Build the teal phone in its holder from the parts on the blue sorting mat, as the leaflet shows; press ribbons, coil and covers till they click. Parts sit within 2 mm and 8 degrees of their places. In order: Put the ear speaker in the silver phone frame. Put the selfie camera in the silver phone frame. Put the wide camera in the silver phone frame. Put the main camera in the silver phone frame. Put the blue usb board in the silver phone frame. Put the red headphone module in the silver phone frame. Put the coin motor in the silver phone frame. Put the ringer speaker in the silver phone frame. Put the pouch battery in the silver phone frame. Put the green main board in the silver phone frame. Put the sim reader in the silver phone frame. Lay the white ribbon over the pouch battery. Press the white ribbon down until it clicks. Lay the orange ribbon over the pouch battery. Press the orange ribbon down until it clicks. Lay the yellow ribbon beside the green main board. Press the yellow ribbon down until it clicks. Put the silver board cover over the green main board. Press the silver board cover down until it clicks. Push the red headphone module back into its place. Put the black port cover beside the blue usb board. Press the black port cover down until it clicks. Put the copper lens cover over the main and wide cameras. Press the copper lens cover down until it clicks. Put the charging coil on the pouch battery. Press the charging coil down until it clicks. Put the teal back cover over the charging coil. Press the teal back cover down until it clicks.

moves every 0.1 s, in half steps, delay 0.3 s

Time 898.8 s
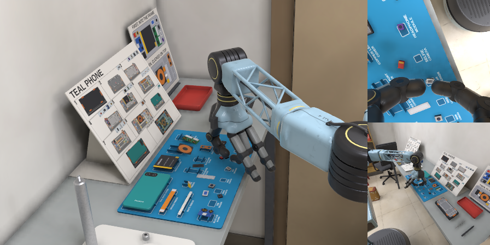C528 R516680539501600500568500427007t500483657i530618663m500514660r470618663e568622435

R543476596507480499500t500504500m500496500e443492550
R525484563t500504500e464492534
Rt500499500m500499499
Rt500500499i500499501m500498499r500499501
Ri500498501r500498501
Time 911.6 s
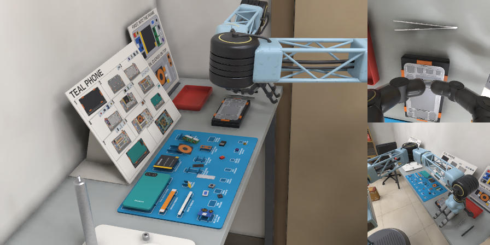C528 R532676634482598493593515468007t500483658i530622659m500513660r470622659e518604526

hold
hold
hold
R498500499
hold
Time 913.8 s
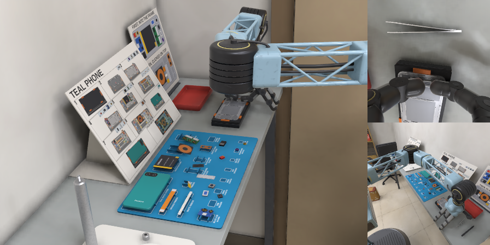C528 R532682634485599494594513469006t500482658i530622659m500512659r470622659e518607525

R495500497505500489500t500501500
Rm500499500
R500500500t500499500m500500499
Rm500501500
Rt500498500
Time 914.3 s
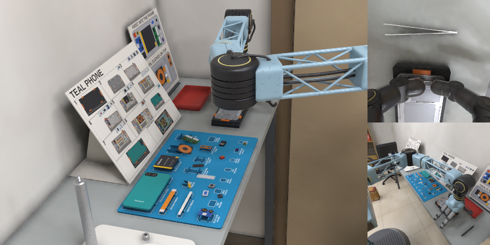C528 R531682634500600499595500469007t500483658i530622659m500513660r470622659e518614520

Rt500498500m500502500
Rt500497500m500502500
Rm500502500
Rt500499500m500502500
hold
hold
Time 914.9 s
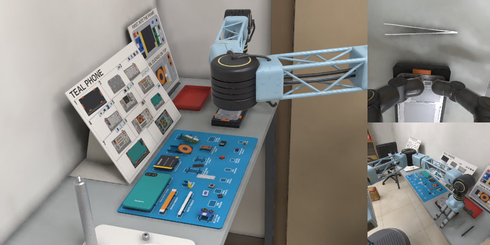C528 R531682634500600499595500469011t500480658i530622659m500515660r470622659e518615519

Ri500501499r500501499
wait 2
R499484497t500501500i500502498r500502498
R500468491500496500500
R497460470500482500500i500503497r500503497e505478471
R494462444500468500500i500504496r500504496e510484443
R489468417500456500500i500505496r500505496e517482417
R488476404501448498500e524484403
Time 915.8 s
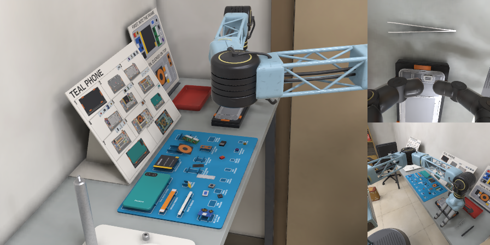C528 R531678633500600499596500471012t500480658i530621661m500516660r470621661e518612519

R488484395499444497500e530488395
R486486389499442497500i500501499r500501499e537492391
R488494386498442499500e544494386
R488498386500442500500e551498385
R487502388500442500500e556500387
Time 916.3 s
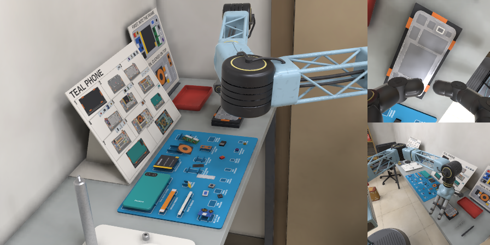C528 R528672611500600499599500512012t500481658i530625657m500516660r470625657e523608498

R487504388499444497500e561496396
R486510389499444497500e564500402
R487514392498444499500e566504408
R488518404500448500500e564510417
R490526420500458500500e556510434
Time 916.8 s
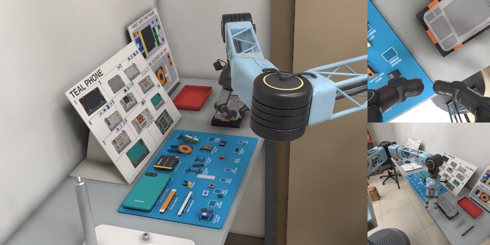C528 R525672582500600500581500559012t500481658i530625657m500516660r470625657e536608469

R491530445498472499500e537514456
R494530466497484501500e523516475
R498518486
R502510496500498500500
R500496500500500500500
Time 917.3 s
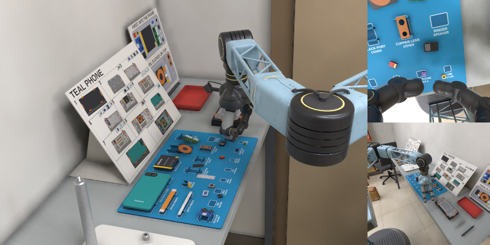C528 R522677562500600500555499584012t500481658i530625657m500516660r470625657e551611450

hold
hold
R500518500498504499500
R498534499496508500500
R498538499496508500500e493520505
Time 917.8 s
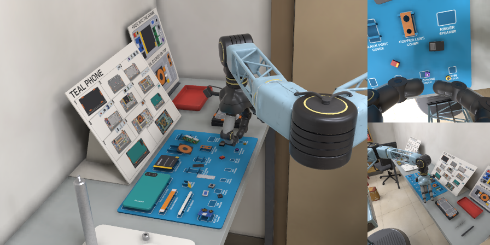C528 R522679561500600500553500585012t500481658i530625657m500516660r470625657e552612448

R500526500e496518503
R500516500
R500510500
R500506500
hold
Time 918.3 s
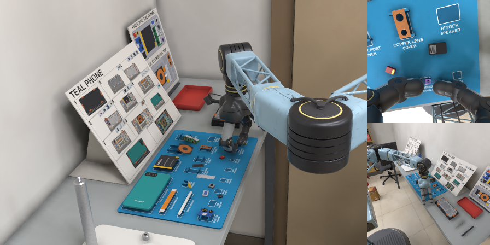C528 R522686561500600498557502582012t500481658i530625657m500516660r470625657e551615450

hold
Rt500502500m500499500
Rt500505500m500495500
Rt500505500
Rt500505500m500495500
Rt500504500m500495500
Rt500504500m500495500
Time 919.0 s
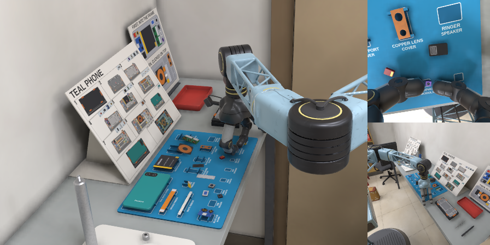C528 R522687561500600498557502582009t500482658i530625657m500515660r470625657e551615450

Rt500499499m500499499
Rt500499499i500498502r500498502
Ri500497502r500497502
Rt500501499m500499499
Ri500498501m500499500r500498501
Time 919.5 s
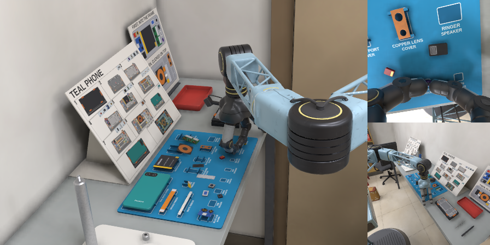C528 R522687561500600498557502582001t500486659i530625657m500511661r470625657e551615450

Ri500499501r500499501
R502494501
R502482501t500501500
R502466510501498498500
R503454526502496496500
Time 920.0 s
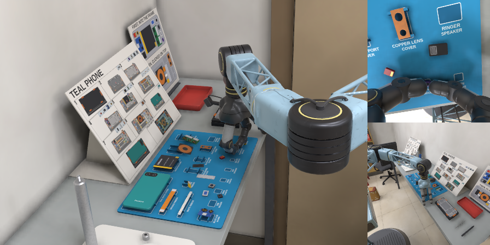C528 R522687561500600498557502582002t500485658i530621660m500511660r470621660e551615450

R508450553503494495500e466484539
R513454579503492493500m500498499e450490558
R517464599504490491500e440494575
R519472609504488491500e437492585
R522480612504488491500e439498591
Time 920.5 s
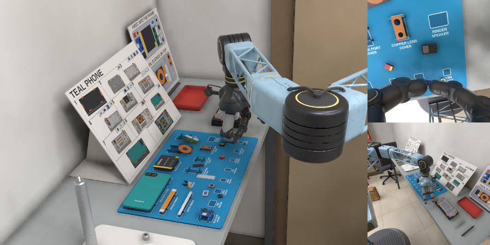C528 R523679565502600499555500584002t500485658i530621660m500511660r470621660e548611453

R521486614504488491500e443502592
R521492614506488492500e449504593
R521498614506488492500e453512593
R521502614506490492500e458514593
R519508613506490492500e463516591
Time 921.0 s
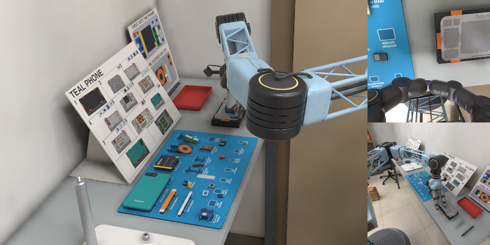C528 R528672592509600502546494589002t500485658i530621660m500510660r470621660e533609475

R518514611508488493500e469520587
R519520604508488493500e475526581
R515526585507492495500e481526564
R511534556504496495500
R505526527
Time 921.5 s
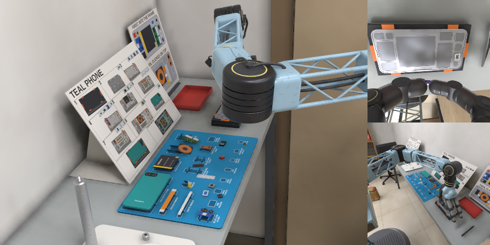C528 R533673621515599508536487592002t500485658i530621660m500510660r470621660e522612499

R502514510
hold
R499500497502498501500
hold
R500500500502500501500
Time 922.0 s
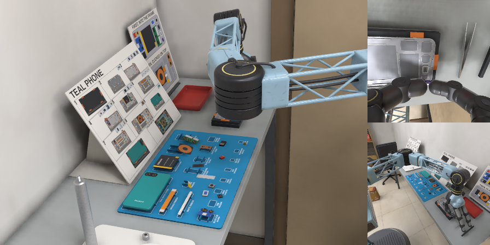C528 R536679634518598511532484593002t500485658i530621660m500510660r470621660e520616510

hold
R501508498500500500500
R499516497497500501500e499508506
R501516498e499508506
R500510500e500510504
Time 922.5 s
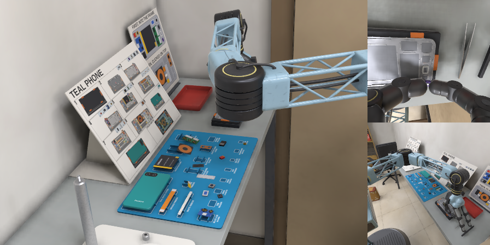C528 R536679634518598512532483593002t500485658i530621660m500510660r470621660e520616509

R500504500e497504501
hold
R498504499
R496502500
R495502497
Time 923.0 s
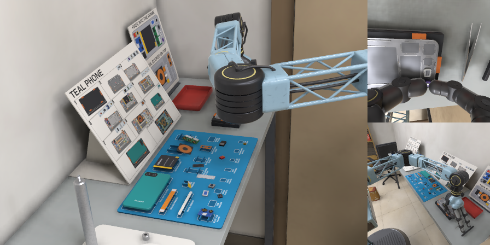C528 R536682633517598511532484594002t500485658i530621660m500511660r470621660e520618510

R495502497497500501500
R498502499494500508500
R501502503488500516500
R503502504485500522500
R503504504483500523500e493456548
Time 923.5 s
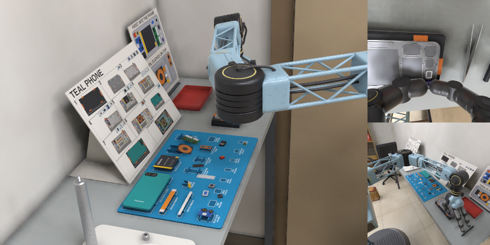C528 R535682633517598510532485594002t500486657i530621660m500511660r470621660e520618509

R505502503488500516500
R505502503493500510500m500499499
Rm500499500
Rt500500499m500501500
R502502501t500499500
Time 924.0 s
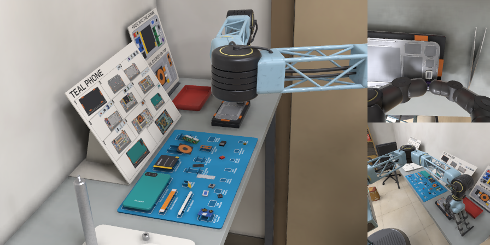C528 R535682633501600499533500595002t500485658i530621660m500511660r470621660e518608519

Rm500502501
Rt500498500
Rt500496500m500505501
Rt500494500m500507501
Rt500494500m500508501
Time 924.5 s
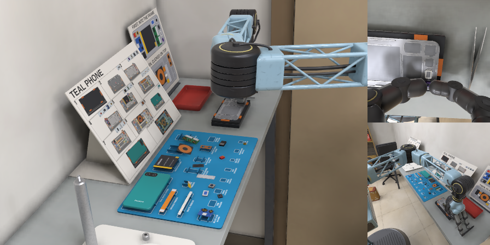C528 R535682633499600498532502595002t500485658i530621660m500511659r470621660e518607520

Rt500496501
Rm500505502
Rm500503502
hold
Rt500501500i500504497m500501500r500504497
